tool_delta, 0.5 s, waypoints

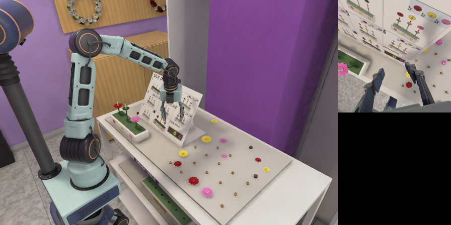R -9 633 964, 1 99 15, 99 1 -15, 70. Base. Camera 819, -2 53 85, 100 4 0

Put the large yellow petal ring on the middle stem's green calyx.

R480639546502506482500
